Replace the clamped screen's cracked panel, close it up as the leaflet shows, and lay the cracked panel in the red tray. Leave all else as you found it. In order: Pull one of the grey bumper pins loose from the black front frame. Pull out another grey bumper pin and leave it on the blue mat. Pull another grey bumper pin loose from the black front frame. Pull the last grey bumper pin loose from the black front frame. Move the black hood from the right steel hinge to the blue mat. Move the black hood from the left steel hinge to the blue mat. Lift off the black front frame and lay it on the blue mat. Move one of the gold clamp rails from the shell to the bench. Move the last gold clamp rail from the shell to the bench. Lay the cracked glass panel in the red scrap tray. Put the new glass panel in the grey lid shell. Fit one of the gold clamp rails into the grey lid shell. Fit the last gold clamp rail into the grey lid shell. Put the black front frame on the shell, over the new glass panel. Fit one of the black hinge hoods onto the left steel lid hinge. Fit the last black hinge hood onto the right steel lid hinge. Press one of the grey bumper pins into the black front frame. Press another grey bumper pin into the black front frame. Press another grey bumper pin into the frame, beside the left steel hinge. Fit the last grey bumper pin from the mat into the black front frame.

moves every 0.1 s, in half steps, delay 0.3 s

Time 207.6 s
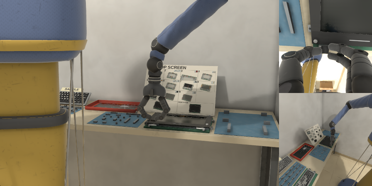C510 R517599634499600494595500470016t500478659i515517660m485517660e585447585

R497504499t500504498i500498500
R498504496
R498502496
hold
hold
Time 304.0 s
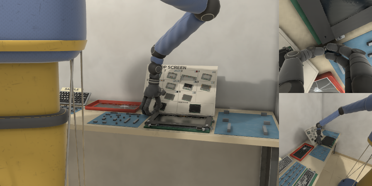C510 R517609695492600502426495433003t500486658i515512660m485510659e569467612

R497482499
R499478498
R499478498
R499478498
R498478496
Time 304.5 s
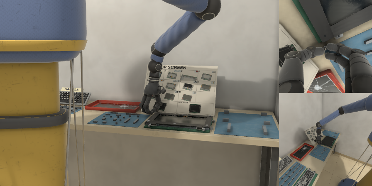C510 R517606695492600502426495432003t500486658i515512660m485510659e569466612

R498480496
R499484498
R499490498
hold
hold
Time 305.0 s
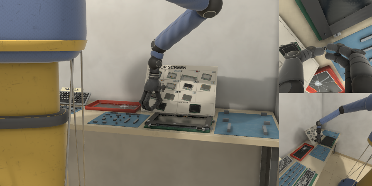C510 R517601695492600502426496433003t500486658i515512660m485510659e571464611

R499498498500504500500
R502496495500508500500
R506496493500516500500
R509496492500524500500
R511496491500530500500
R515496489500534500500
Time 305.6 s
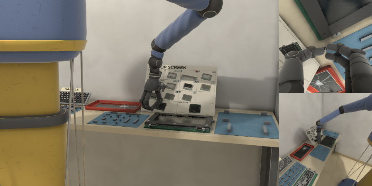C510 R518601695492600502425495435003t500486658i515512660m485510659e571463610

R515496489502536499500
R516498487500538500500
R514498487500538500500
R515496489500538500500
R517498488500538500500
